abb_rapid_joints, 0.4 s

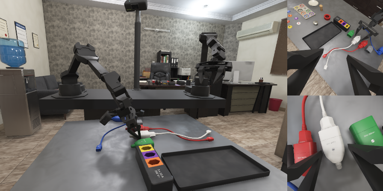R joints 39 56 62 24 52 113, 475 -45 24, -4 39 -92, 100 6 -2, 56. L joints 19 -3 119 36 31 122, 449 267 246, 45 -48 -75, -76 -65 -4, 52. Camera 994 -90 296, -97 13 -20, 12 99 3
T_ROB_R: MoveAbsJ [39.4,55.5,62.1,24.3,51.9,112.5], vmax, fine, tool0;
T_ROB_R: g_MoveTo 56.3;
T_ROB_L: MoveAbsJ [19.4,-2.5,118.8,36.4,30.9,122.4], vmax, fine, tool0;
T_ROB_L: g_MoveTo 51.7;

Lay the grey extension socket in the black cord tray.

T_ROB_R: MoveAbsJ [38.7,48.8,66.2,26.7,52.8,111.6], vmax, fine, tool0;
T_ROB_L: MoveAbsJ [23.5,1.3,118.6,39.6,30.0,118.3], vmax, fine, tool0;
